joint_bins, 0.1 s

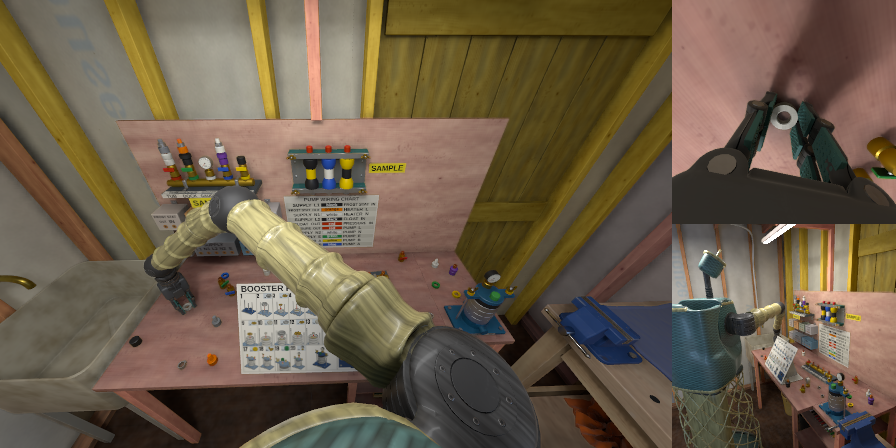R joints 97 6 32 57 -44 -51 30, 935 -87 21, -1 0 -100, 0 -100 0, 31. Torso joints 757. Base. Head -49 35. Camera 108 -67 822, 53 -62 -58, -76 -65 0

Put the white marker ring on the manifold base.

132 130 127 133 128 129 129 0 128 128 128 128 128 128
